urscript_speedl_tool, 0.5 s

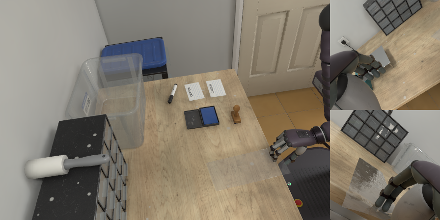R 317 887 578, -53 84 -2, -84 -54 -2, 39, tips 22 -4 140, 20 50 142, 4 49 140, -9 32 71, -22 32 63. L 449 570 226, 0 100 0, 100 0 8, 114, tips 15 24 137, 21 -109 141, 4 -109 141, -13 -110 136, -28 -111 118. Camera 897, -9 70 71, 99 13 0

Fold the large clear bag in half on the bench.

speedl(in_tool([0.005, 0.008, 0.005, 0.01, -0.20, 0.31]), a=5) # right
rq_move(169) # right
set_thumb([0.000, 0.000, 0.000]) # right
set_index([0.001, -0.006, -0.005]) # right
set_middle([0.000, 0.000, 0.000]) # right
set_ring([0.000, 0.000, 0.000]) # right
set_little([0.000, 0.000, 0.000]) # right
speedl(in_tool([0.000, 0.000, 0.000, 0.00, 0.00, 0.00]), a=5) # left
rq_move(0) # left
set_thumb([0.000, 0.000, 0.000]) # left
set_index([0.000, 0.000, 0.000]) # left
set_middle([0.000, 0.000, 0.000]) # left
set_ring([0.000, 0.000, 0.000]) # left
set_little([0.000, 0.000, 0.000]) # left
